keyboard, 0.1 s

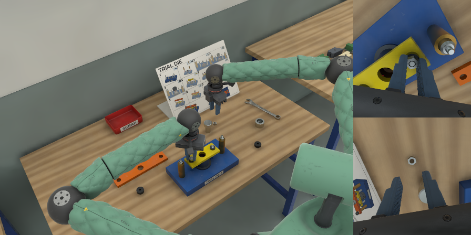R 113 1049 1176, 0 100 0, 57 0 -82, 32. L -8 1032 871, 0 100 0, -97 0 24, 16. Base. Camera 1147, -4 68 73, 100 7 0

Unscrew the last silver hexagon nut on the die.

L> q7 x16
